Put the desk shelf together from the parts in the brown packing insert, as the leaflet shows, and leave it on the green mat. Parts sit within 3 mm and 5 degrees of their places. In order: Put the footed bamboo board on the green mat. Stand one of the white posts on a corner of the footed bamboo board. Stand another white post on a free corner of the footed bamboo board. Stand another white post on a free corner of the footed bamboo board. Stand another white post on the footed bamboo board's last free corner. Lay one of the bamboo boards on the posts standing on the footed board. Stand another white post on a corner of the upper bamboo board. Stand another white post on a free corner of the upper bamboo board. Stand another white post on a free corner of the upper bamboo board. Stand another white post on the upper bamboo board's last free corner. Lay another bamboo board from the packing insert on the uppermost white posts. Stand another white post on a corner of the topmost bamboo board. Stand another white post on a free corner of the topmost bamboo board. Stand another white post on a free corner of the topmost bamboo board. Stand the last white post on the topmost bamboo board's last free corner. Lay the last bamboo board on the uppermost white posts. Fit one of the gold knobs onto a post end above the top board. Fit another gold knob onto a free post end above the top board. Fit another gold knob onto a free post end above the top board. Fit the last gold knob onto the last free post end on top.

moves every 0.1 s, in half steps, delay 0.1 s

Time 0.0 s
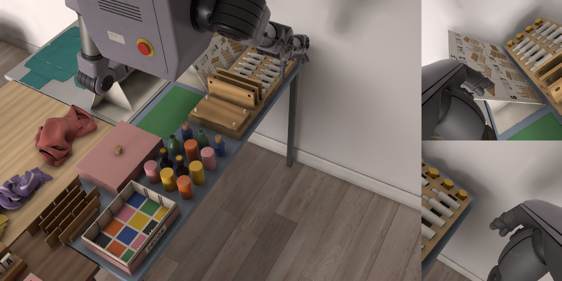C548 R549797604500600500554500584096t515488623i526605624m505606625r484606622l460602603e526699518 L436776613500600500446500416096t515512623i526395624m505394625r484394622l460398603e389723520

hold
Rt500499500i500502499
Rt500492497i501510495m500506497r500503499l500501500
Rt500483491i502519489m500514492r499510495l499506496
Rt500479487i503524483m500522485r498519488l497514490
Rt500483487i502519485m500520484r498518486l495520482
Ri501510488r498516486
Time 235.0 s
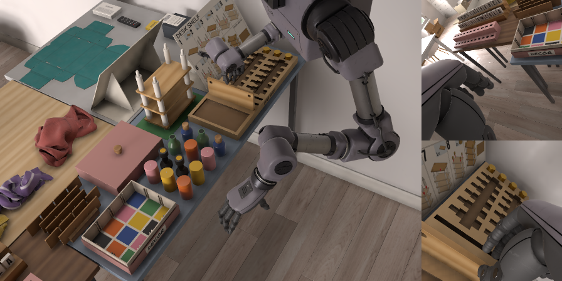C548 R489805600494599490554512583017t515531624i522563625m505562625r489540567l473538560e555728599 L498763416508600495597493524096t515512623i526395624m505394625r484394622l460398603e589737452

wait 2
R500500500
hold
R500502503
R500506506497498500500
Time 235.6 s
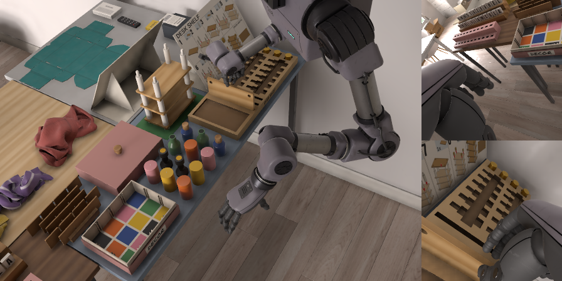C548 R489807600494599490554512583017t515531624i522563625m505562625r489540566l473538560e554729597 L498763416508600496597493524096t515512623i526395624m505394625r484394622l460398603e589737452

R501510504
R500510503499500501500
R499510499
R500510500
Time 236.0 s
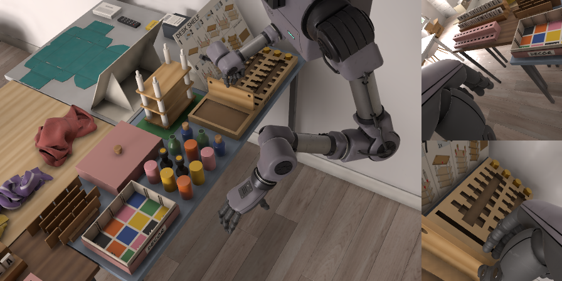C548 R489809601493599488553514583017t515531624i522563625m505562625r489540566l473538560e554728598 L498763416508600496597493524096t515512623i526395624m505394625r484394622l460398603e589737452

R500510500
R500510500
R500510500
R500510500
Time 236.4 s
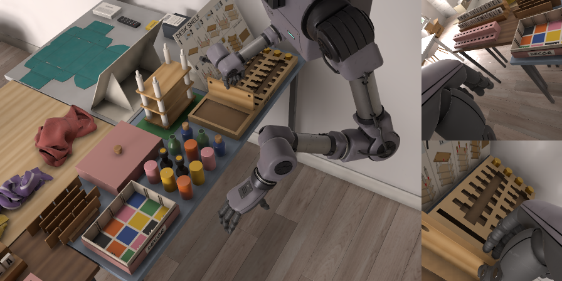C548 R489811601493599488553514583017t515531624i522563625m505562625r489540566l473538560e553729597 L498763416508600496597493524096t515512623i526395624m505394625r484394622l460398603e589737452

R500510500
R500510500
R500510500
R500510500
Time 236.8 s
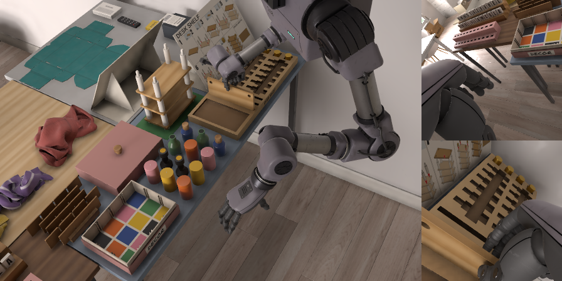C548 R489814601493599488553514583017t515531624i522563625m505562625r489540567l473538560e553730596 L498763416508600496597493524096t515512623i526395624m505394625r484394622l460398603e589737452

R500510500
R500510500
hold
R500502500
